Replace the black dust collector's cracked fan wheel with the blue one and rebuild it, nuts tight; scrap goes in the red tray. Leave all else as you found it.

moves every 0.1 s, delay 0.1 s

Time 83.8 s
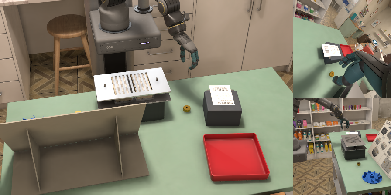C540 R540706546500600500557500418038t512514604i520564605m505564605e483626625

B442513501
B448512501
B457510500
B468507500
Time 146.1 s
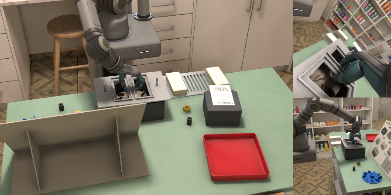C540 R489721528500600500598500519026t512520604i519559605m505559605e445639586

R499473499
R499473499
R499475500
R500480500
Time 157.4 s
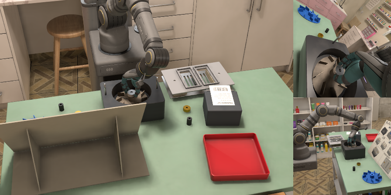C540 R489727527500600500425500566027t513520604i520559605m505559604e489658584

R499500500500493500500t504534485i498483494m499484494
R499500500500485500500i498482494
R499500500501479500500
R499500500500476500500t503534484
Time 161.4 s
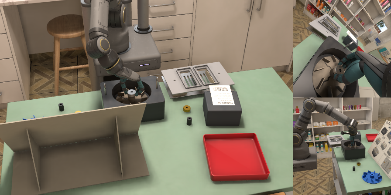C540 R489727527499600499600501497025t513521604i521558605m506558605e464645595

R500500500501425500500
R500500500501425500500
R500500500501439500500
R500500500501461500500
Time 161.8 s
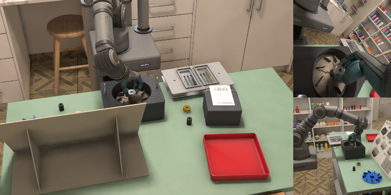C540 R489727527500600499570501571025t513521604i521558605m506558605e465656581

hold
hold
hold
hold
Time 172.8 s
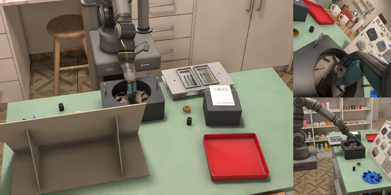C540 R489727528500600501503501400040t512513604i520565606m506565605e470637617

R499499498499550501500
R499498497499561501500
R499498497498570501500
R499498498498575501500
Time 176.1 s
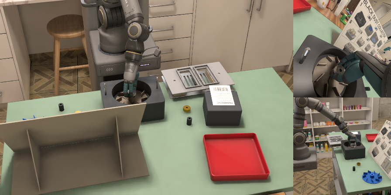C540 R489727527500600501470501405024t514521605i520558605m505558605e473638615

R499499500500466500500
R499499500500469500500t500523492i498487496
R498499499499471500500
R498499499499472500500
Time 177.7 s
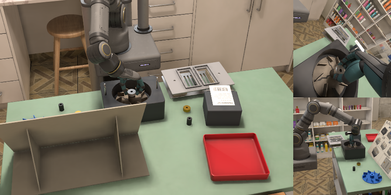C540 R489727527499600499596501529024t514521605i520557605m505558605e464649589

R500499499501432500500
R500499499501455500500
R500499500501477500500
R500499500
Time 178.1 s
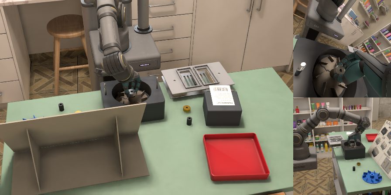C540 R489727527500600499549501587024t513521605i520557605m505558605e467660578

hold
hold
R501499500500501500500t500520494i499491498m500491497
R501499500500504500500t500508498i500496499m500497499
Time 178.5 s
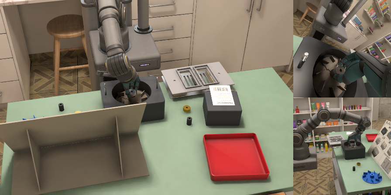C540 R489727527500600500543500590024t513521604i520557605m505558605e468661577

R500499500500513500500t500499500i500501500m500501500
R500499500500525499500t500499500m500501500
R500499500500544499500t500499500i499502500m500502500
R500499500500560500500t500499500i500502500m500502500
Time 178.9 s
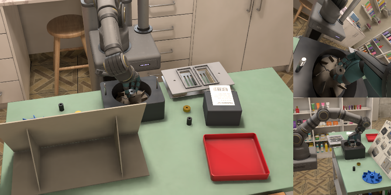C540 R489727527500600500553500585028t512518605i520559605m505560605e467659578

R499499500500572500500t500495500i500505500m500505500
R499499500500577499500t501494500i500506500
R499499500500579499500i500504500
R499499500500579499500t500498500
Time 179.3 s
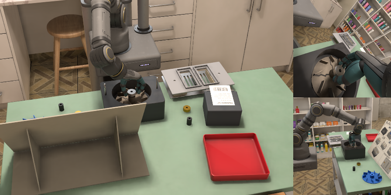C540 R490727527499600499595501531036t512514605i520563605m505564605e463650588

R498499500500580500500t500501500
R498500500500578500500
R498499500499567499500
R498499500499555499500
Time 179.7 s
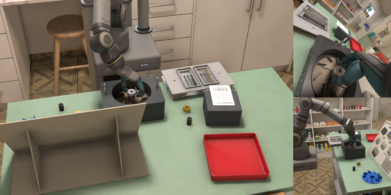C540 R490727527499600500585501448039t513513605i520565605m505565605e466640605

R499499500499545500500
R499500500500540500500
R500499500499536500500
R500499499499533500500
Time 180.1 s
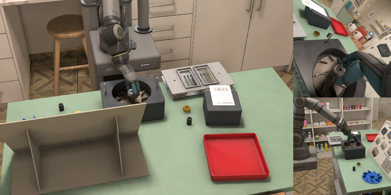C540 R489727528499600501544501410039t513514605i520565605m505565605e469637615

R502498499499530499500
R501499499499529499500
R500499499499529500500
R499499498499533500500
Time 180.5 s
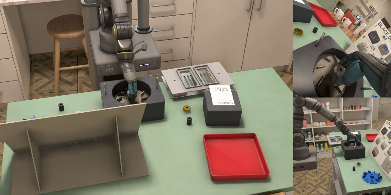C540 R489727528500600501511501401039t513514605i520565605m505565605e470637617

R499499497499543501500
R499499497499553501500
R499498497498563501500
R499498498498571501500
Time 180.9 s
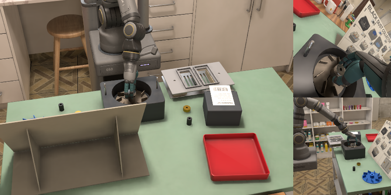C540 R489727528500600502469502405039t513514605i520565605m505565605e473638615

R499499499499576501500
R500500500499579501500
R500500501500580500500
R501501502500580500500
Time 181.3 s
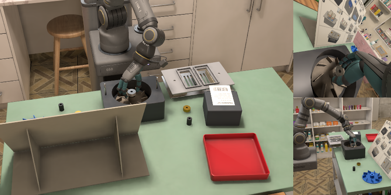C540 R489727527500600500410500456039t513514605i520565605m505565605e481642603

R501501502501579500500
R501501501501577500500
R500501500502559500500
R500500500501536499500
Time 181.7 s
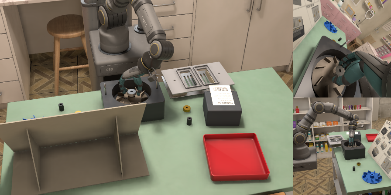C540 R489727527500600499408500540039t513514605i520565605m505565605e488653589

R500500500501516499500
hold
hold
hold
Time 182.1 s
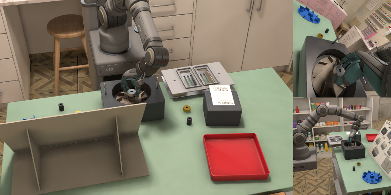C540 R489727527500600500425500566039t513514605i520565605m505565605e488658584

R499500500500499500500t500505500i500495500m501496500
R499500500500498500500i500490500m501490500
R499500500500497500500t500505500i500495500m500495500
R500500500500495500500t500505500i500495500m500495500
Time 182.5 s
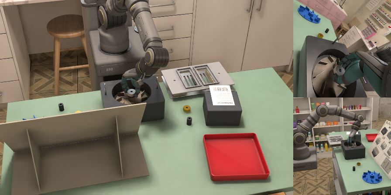C540 R489727527500600500425500566029t513517605i520559606m506559605e488658584

R500500500500489500500t500504499m500498499
R500499500500478500500t500513497i499493498m500493498
R500499500500460500500t501521494i499489497m499489496
R499499500500442500500t501524492i498487496m499488495
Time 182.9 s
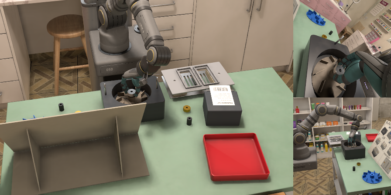C540 R489727527500600500418500558027t513519605i520558606m506558605e488657585

R500499500500429500500t501524492i498487496m499488495
R500499500500423500500
R500499500500421500500m500488496
R500499500500420501500
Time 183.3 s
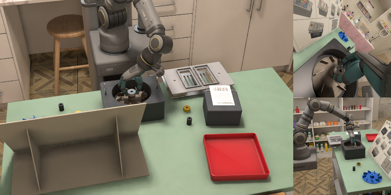C540 R489727527500600500400500493025t513520604i520557605m504557605e486647597

R500499501500420501500
R500499501500423501500
R500499501500435500500
R500499501500448500500
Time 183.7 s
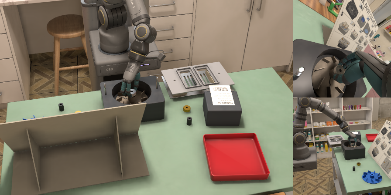C540 R489727527499600501450500414025t513520604i520557605m504557605e476639611

R499499501500459500500
R499499501500464499500
R499499501500467499500
R499499500500469499500
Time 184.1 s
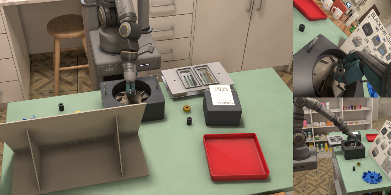C540 R489727527499600501496501400025t513521604i520558605m504558605e471637617

R499499500499471500500
R499499500499472500500
R499499500500472500500
R499499500500471499500
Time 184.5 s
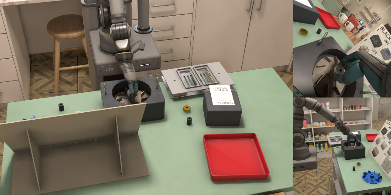C540 R489727527499600500528500404025t513521604i520558605m504558605e470637617

R499499500501462499500
R499499499501449498500t500522493i499485496
R500499499501436498500
R500499499500427498500
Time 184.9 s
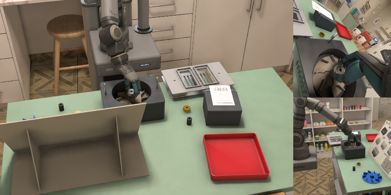C540 R489727527498600500566502425024t513521604i520558605m504558605e468638613

R500499500500423498500
R499499500501421498500
R499499500501421499500
R499499500501421499500
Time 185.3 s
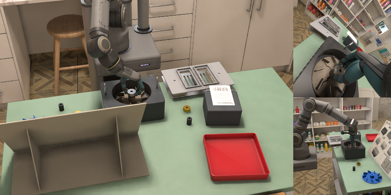C540 R489727527499600499600501499024t512520604i521556605m505557605e465644597

R499499499501421500500
R499499499502421500500
R499498499502434500500
R499496499502457500500t502524492i497488496m500488495
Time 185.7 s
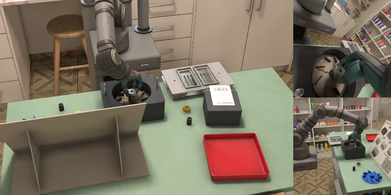C540 R489727527500600499565501576024t512520604i521556605m505557605e466655582

R499495500
hold
hold
hold
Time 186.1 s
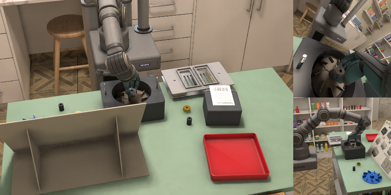C540 R489725527500600500542500591025t512519604i520556605m505557605e468660577

hold
R500496500
R500492500
R500486500
R498479499500502500500
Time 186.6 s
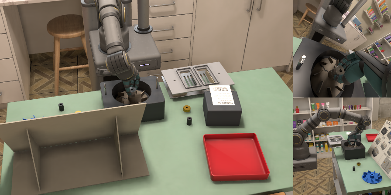C540 R489724527500600500542500591025t512519604i520556605m505557605e468660577

R491466494500514500500
R481457488500527500500t503525492
R466458480500538500500
R453468473500542500500
